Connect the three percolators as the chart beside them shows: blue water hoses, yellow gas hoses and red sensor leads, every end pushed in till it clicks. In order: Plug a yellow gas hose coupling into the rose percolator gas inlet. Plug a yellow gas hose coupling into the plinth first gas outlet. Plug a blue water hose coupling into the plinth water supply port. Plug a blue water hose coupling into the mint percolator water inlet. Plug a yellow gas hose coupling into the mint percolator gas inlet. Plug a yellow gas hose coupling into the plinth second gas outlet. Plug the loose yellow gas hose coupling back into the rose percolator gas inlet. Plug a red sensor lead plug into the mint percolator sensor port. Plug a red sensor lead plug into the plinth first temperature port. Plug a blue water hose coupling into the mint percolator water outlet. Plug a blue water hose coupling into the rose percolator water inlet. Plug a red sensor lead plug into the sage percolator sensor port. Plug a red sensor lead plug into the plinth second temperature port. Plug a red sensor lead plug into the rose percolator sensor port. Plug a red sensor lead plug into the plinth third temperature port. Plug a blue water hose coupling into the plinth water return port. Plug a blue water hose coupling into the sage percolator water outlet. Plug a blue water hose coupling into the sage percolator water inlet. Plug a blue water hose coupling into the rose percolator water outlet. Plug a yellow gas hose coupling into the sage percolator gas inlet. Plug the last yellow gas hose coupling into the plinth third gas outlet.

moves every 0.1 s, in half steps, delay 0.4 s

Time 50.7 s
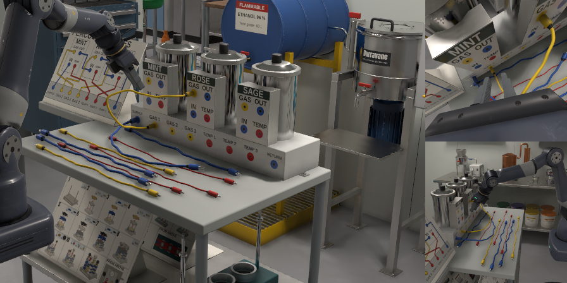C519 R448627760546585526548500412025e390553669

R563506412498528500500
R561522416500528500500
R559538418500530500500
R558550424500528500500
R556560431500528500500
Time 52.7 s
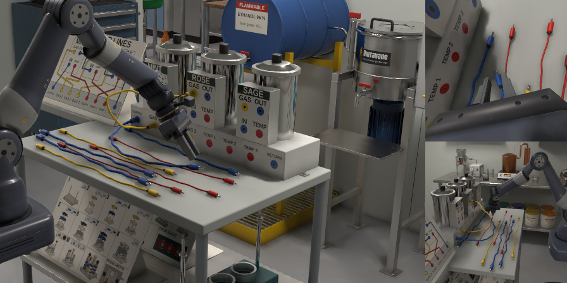C519 R490666709552584487475500403025e414563671

R500520500
R500510506
R501502514
R503500514
R503504512
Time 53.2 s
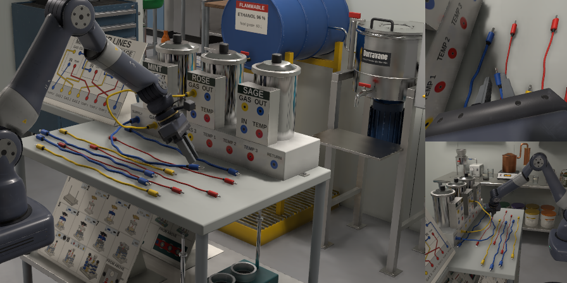C519 R490670709551585488478500402022e415564673

R502510508
R500514502502500500500
R500518502
R500520502502500500477
hold
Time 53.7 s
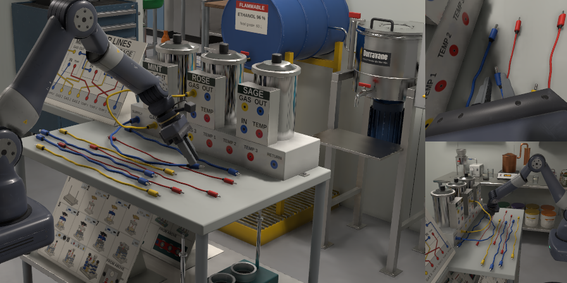C519 R490671712552585488478499402023e416566675

hold
hold
R500500500
R498492500
R496480500
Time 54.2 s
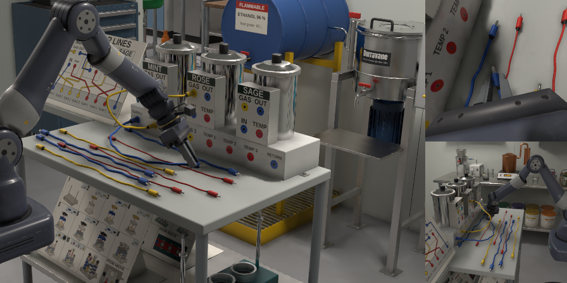C519 R490674712552585488478500403015e417567676

R496456500
R494432500
R494410498
R496400498
R496394502500498500500
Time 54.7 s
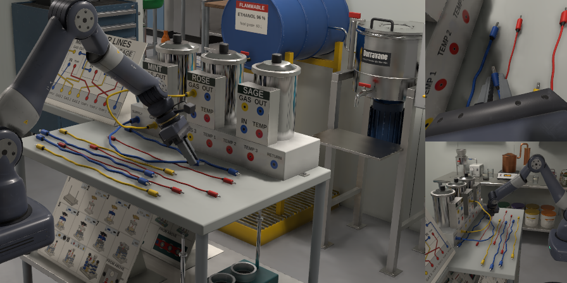C519 R490669713552585488478500402015e415565674

R490398509500494500500
R475406524500486500500
R462418540500478500500
R449430553500470500500
R440440562500466500500
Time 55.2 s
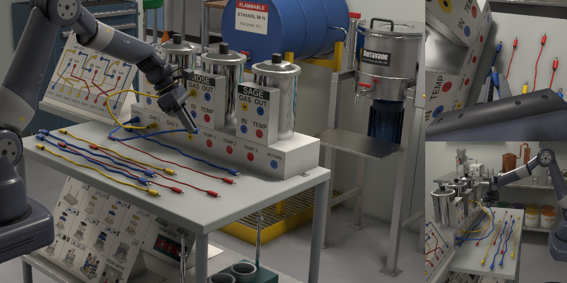C519 R488643714552585490480501402015e405556665

R436448568500466500500
R434456572500466502500
R430466574500464502500
R430476576500464500500
R432494574500464500500
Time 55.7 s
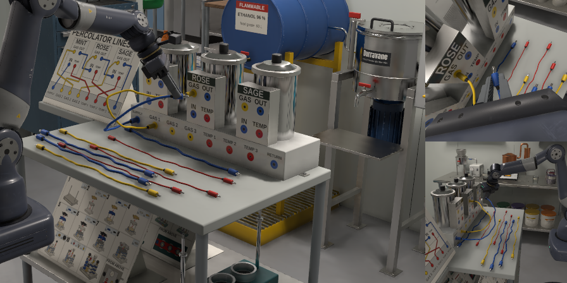C519 R474624729553585504508500400015e395551661

R432512572502464502500
R438534566502464502500
R442554562500464500500
R445568557500466500500
R449572555502466500500
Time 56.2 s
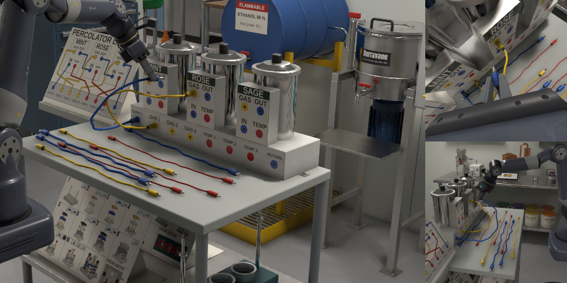C519 R455621750548585521541500409015e390551664

R457572549502468502500
R466570542500474502500
R482552527500484500500
R493534516
R498516506502498500500
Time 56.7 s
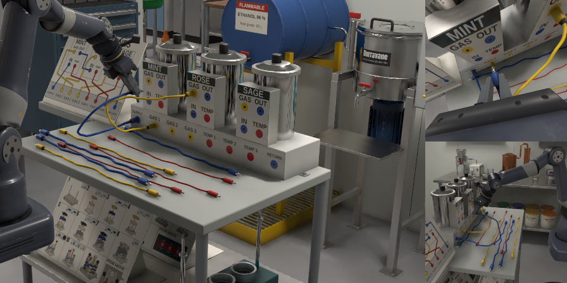C519 R440639766539585536568500426015e390555673

hold
hold
hold
R510496505
R521496517
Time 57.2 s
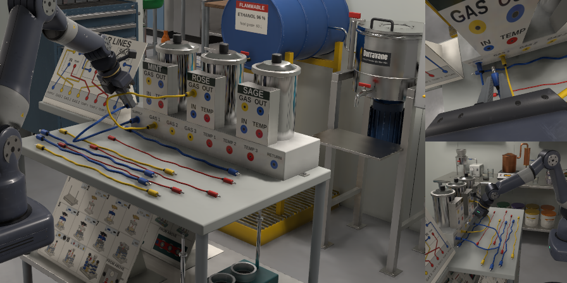C519 R438647771536585539573500432015e391558678

R530496526502500498500
R532494530
R528496524
R521498519502500500500
R517498515
R515498513
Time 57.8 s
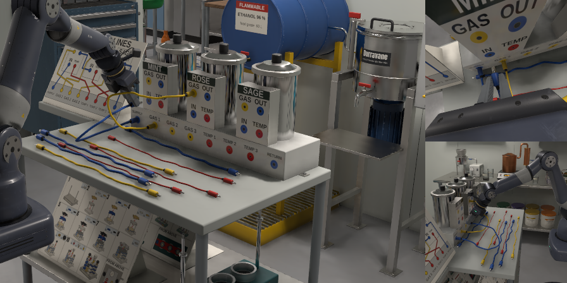C519 R443647775537584539573500432015e394561682

R517496515
R519494517
R515494513
R517496513
R515496511
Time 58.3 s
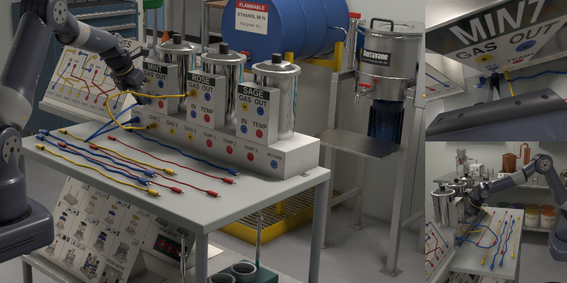C519 R447647780536585539573500432015e397565686

R510496507506500496500
R502494500
R500494496
hold
R500494496
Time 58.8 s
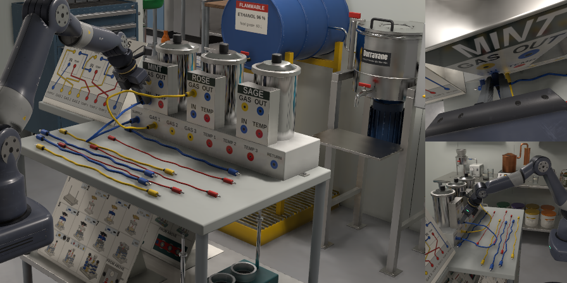C519 R449647782536585539573500432015e397566687

hold
hold
R500498496
hold
R500498496500500500500
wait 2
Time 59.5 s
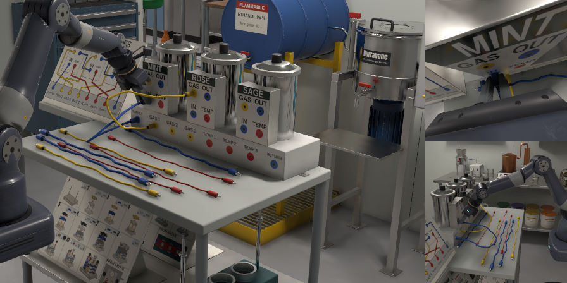C519 R449647782537584540573500432015e397565687

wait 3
R500498496500500500510
hold
hold
R500498498
R498496496
R493486490
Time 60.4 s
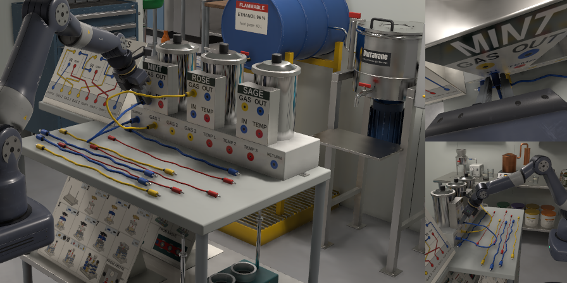C519 R449647781537584540573500432025e397565686

R487476485
R477470479500496500500
R467470480500488500500
R457480487500480500500
R451492493500472500500
R448502497500466500500
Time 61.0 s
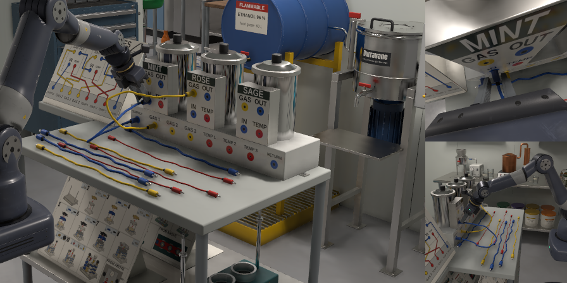C519 R446643779536584541574500433025e395562683

R446508501500464500500
R448514503500464502500
R450516503500462502500
R450518503500462500500
R448520503500462500500
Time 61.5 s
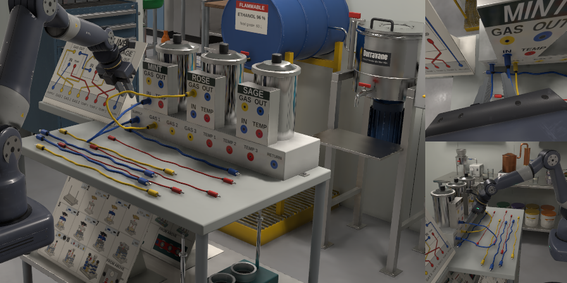C519 R432642778525584549589500455025e391557677

R450520501498462500500
R452520501498462500500
R450520503500462500500
R450522503500462502500
R448522501500462502500
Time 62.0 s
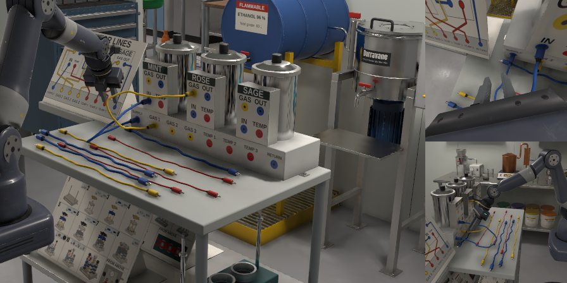C519 R420647779508584554599500486025e390557678

R450520503500462500500
R448520501500462500500
R450520503500462500500
R450518503500462500500
R450520503500462500500
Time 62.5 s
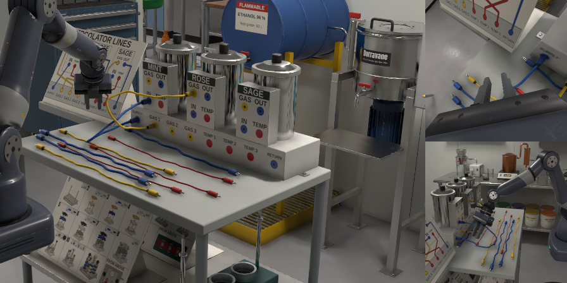C519 R404653780486584552597500525025e390560682

R448520501500462500500
R452522501500464500500
R458524503500468500500
R464526500500474500500
R476522499500484500500
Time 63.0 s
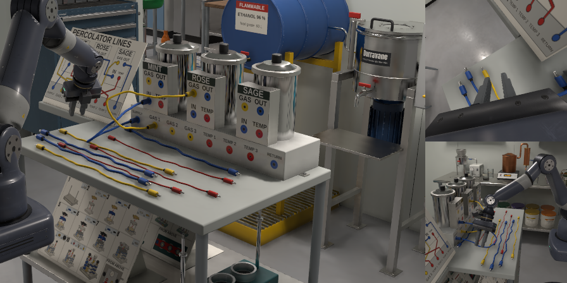C519 R390659781469585544582500558025e389564688

R488518499500490500500
hold
hold
hold
hold
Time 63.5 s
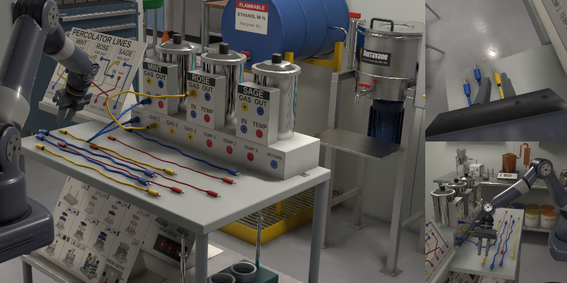C519 R382666782461585536568500574025e389569694

R500506496
R500514496
R500522496
R500526496
R500524498
R502516498
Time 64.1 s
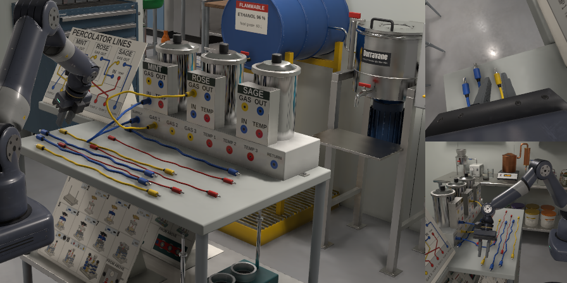C519 R382668782461585536567500574025e389569694

R502508498
R500506496
R500502496
hold
R502498498500500500475
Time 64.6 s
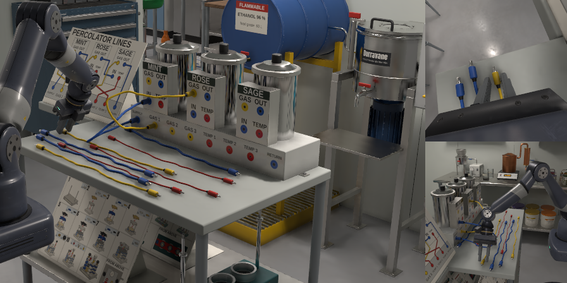C519 R382673782461585536567500574025e390572697

R500498498
R500498498
hold
hold
hold
R500496498
